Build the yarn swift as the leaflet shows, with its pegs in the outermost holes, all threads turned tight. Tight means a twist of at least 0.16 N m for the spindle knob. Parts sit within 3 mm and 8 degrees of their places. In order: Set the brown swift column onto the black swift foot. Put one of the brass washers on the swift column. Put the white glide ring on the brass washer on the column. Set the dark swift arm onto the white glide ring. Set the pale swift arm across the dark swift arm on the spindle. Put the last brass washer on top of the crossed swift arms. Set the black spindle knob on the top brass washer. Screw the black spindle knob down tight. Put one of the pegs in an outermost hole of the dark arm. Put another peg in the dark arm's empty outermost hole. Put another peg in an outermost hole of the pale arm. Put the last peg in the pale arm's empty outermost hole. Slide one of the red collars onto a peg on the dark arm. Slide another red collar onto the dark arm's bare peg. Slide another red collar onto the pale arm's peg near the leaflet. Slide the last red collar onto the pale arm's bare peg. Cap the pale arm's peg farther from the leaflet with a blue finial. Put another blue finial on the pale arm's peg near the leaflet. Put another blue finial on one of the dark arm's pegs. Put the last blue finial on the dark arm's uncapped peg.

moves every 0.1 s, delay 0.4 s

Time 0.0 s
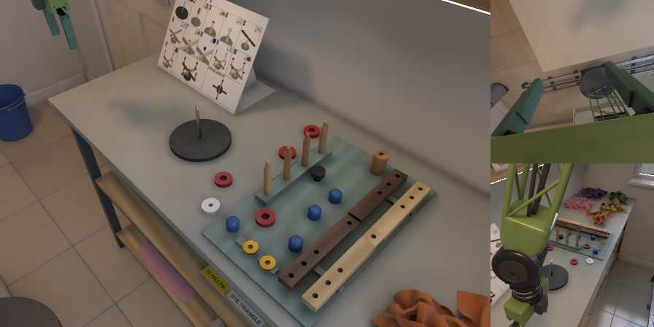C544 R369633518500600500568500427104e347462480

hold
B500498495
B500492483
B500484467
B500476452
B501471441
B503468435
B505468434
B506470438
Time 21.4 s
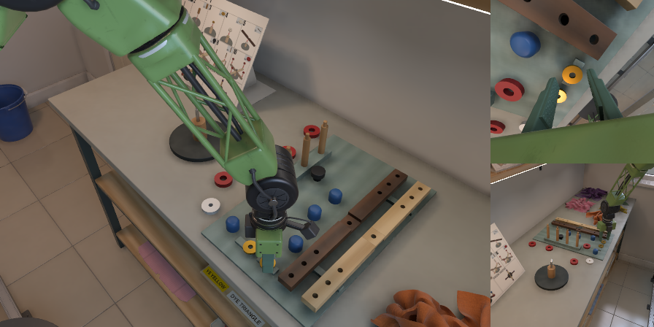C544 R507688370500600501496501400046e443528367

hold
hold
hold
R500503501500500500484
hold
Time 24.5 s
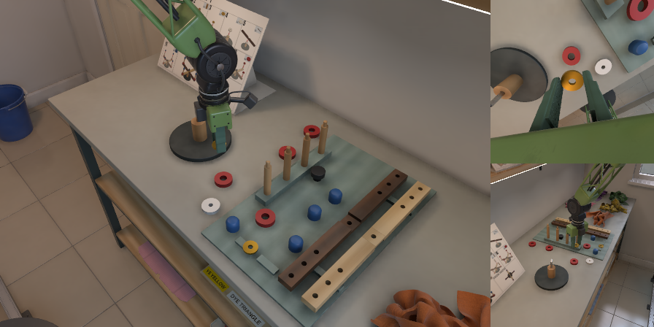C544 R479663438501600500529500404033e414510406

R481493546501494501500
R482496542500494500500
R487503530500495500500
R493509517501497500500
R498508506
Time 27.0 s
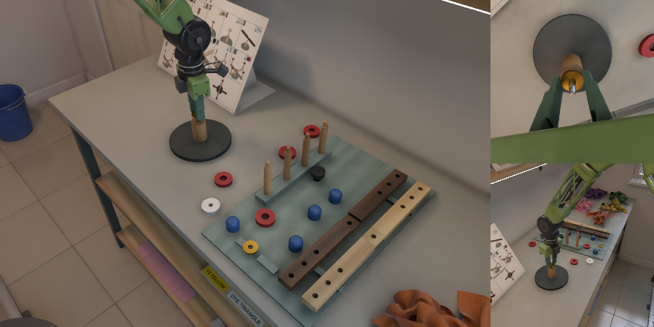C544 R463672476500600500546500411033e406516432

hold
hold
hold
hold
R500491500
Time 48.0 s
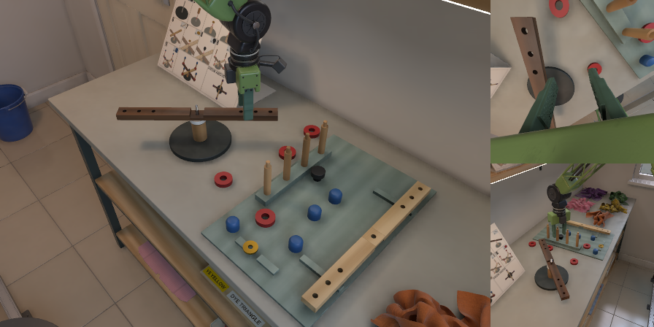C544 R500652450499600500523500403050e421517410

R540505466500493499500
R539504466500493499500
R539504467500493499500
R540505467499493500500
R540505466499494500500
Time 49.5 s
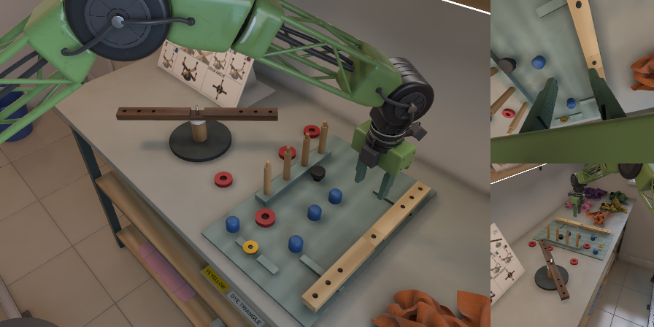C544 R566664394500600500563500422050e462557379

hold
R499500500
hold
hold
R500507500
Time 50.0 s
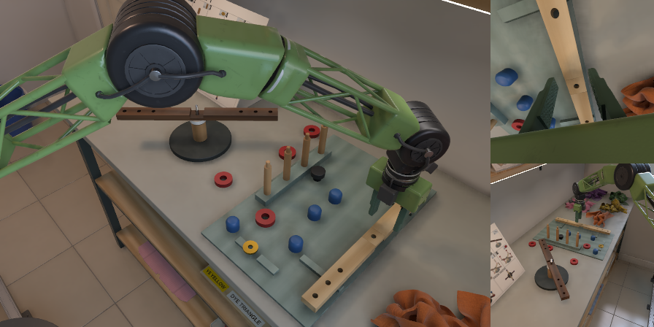C544 R571679389500600500569501428050e467566377

R500516500499500499500
R501522501
R500522501
R500519500
R500512499
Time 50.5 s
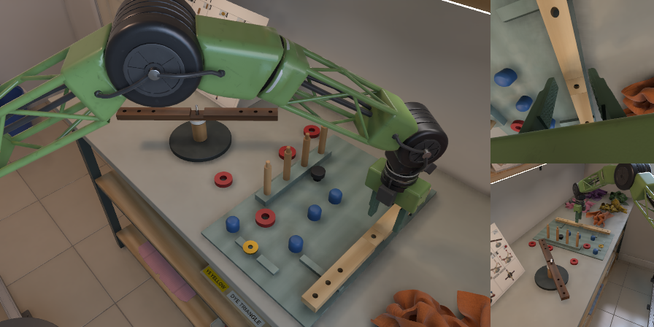C544 R571681389500600500569500428050e468567378

R500506500
hold
R500501500
R500500500500500500477
hold
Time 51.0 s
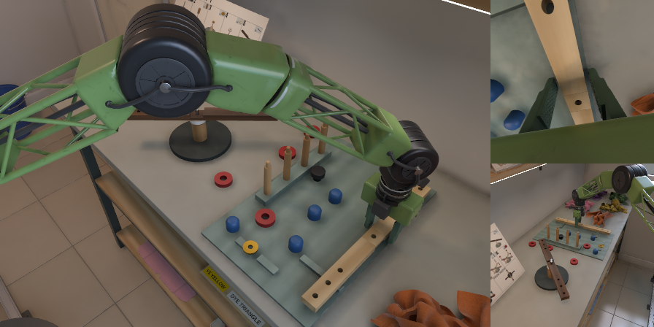C544 R571690389501600499569499428050e470571378

R500500500
hold
hold
hold
hold
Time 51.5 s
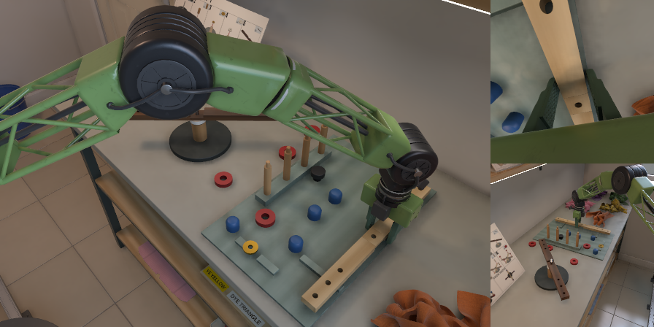C544 R571691389501600499569499428036e470572378

hold
R500489500500499500500
R499477501500498500500
R495462503500497500500
R492454507500495500500
R484454514500494500500
R477459520500494501500
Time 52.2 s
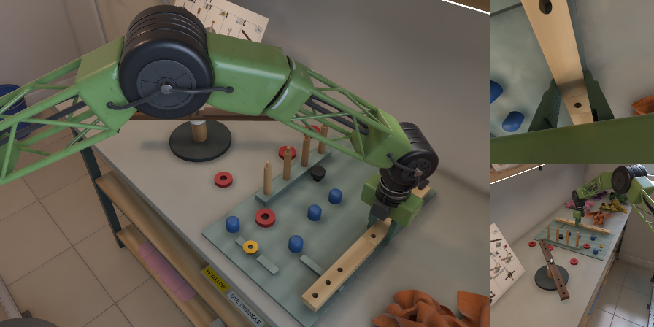C544 R571690389501600500569499428035e470571378

R471466525500492501500
R467474529500491501500
R464482532500491500500
R462488533500492500500
R461491533500493501500
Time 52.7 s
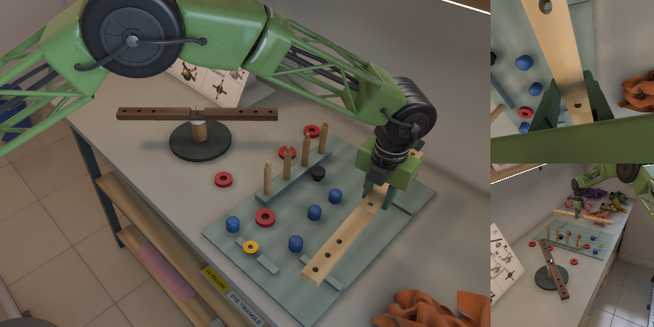C544 R564667395501600500576499435035e460554381

R461494533500493501500
R461495533500494501500
R461495534500494501500
R462495534500494501500
R461495534500494501500
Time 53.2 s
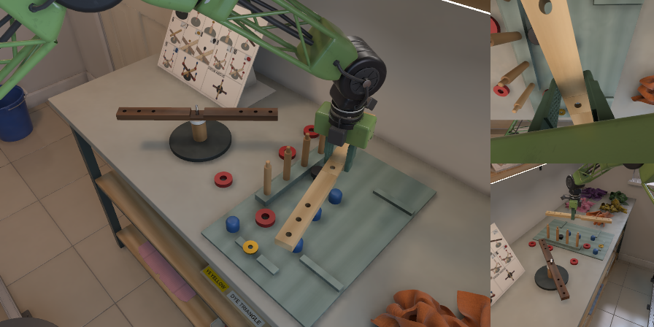C544 R544658413501600500585499448035e446536391

R461495534500494500500
R461496534500494500500
R461495533500494501500
R461495533500493501500
R461495534500493501500
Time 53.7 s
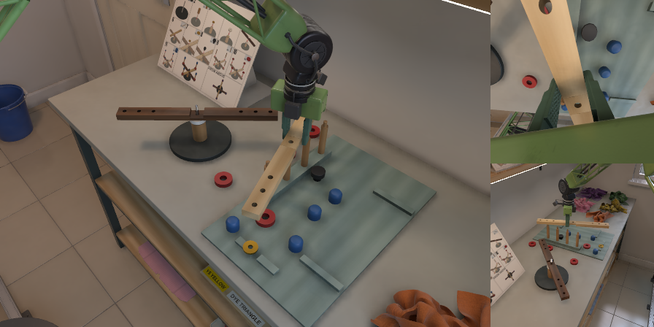C544 R523655432500600500591500459035e433525401

R461496534500494501500
R462495533500494500500
R461495533500494500500
R461496534499494501500
R461496534499494501500
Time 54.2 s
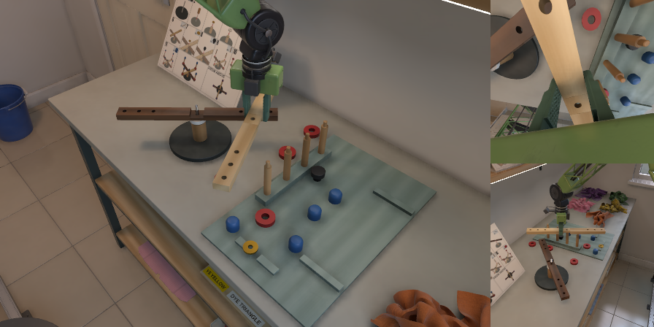C544 R501653451500600501596500470035e420517412

R461498533500492500500
R462501532501490500500
R467510529500492501500
R474517523500496501500
R485519513500497501500
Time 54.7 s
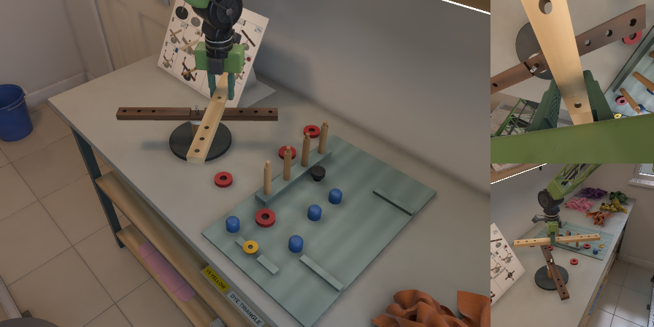C544 R477651472500600500599500483035e404511425

R494516505500498500500
R499511501500499500500
R500505500
hold
hold
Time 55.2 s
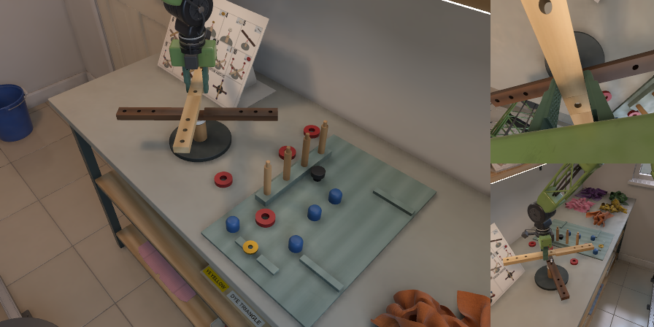C544 R463658484499600500600501495035e401513433

hold
R500505500
R500511500
R500513500
R500512499
R500512499
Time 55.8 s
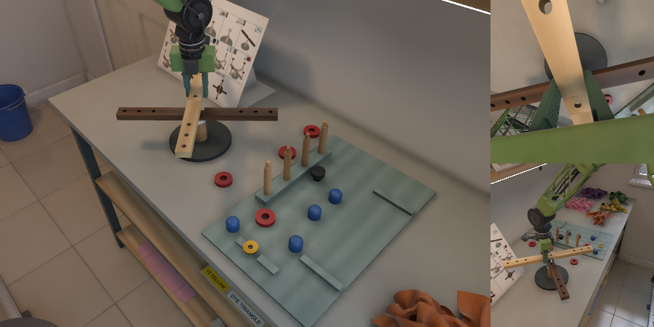C544 R463661484499600500600501495035e402514433

R500512500
R500507500
R500503500
hold
hold
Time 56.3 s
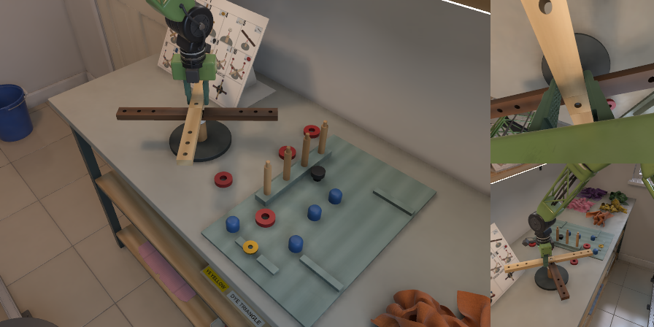C544 R463668484499600500600501495035e406518436

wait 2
R500500500
R500502500
R500504500
R500504500
hold
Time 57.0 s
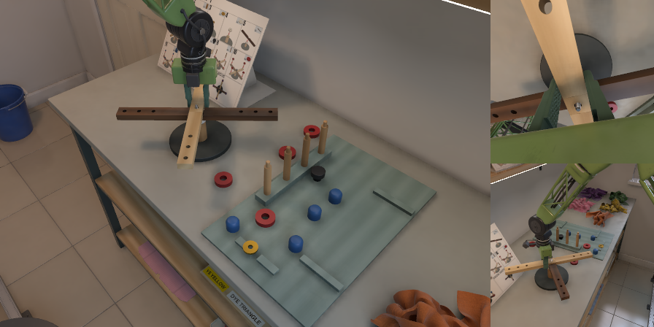C544 R463670484499600500600501495035e406518437

hold
hold
R500502500
R500504500
hold
R499501500500499500514
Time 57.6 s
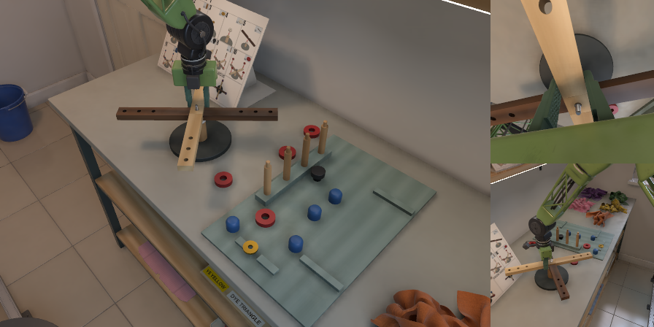C544 R463671484499600500600501495035e407519437

hold
R500500500
hold
hold
hold
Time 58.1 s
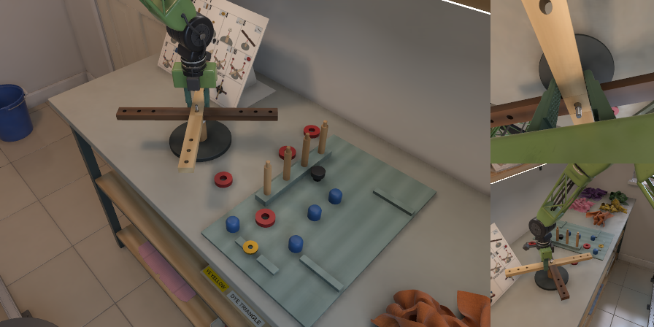C544 R463673484499600500600501496048e407520438

R500489500500501500500
R501477499500502500500
R502465492500505500500
R505461485500510500496
R509467474500512500500
R512480465500513500500
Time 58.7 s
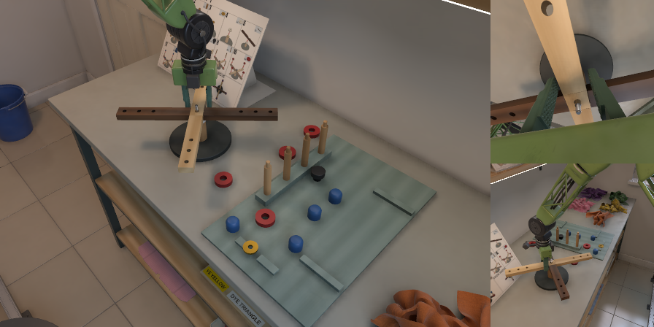C544 R463669484499600500600501495049e406519437

R515493458500514500500
R516501453500515500500
R517507451499514500500
R517510451499512500500
R516510451500511500500
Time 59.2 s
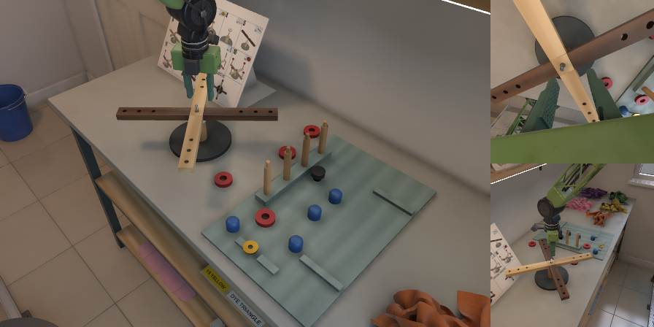C544 R468653468500600501596501472045e402508422

R518510451500511500500
R517511451499511500500
R517511451499511500500
R517510451500511500500
R517510450500512500500
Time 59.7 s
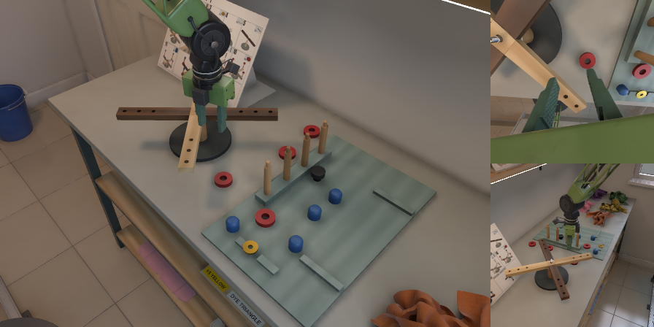C544 R477658443500600501588501452045e408507410

R517511451499511499500
R517511451499511499500
R517511451500512500500
R517511451500512500500
R516514455499513500500
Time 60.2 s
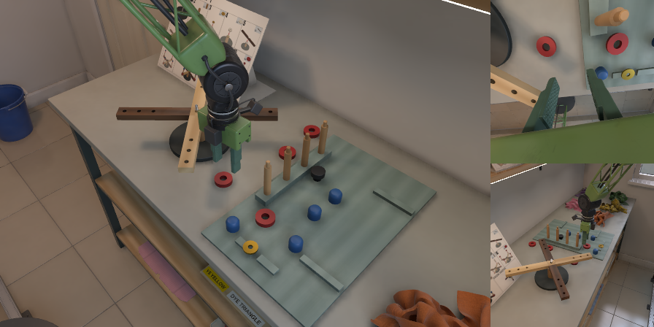C544 R486664416500600501575501434045e418509395

R514518459499514500500
R512526467500512500500
R508531475500508500500
R505524487500505499500
R501513496500503499500
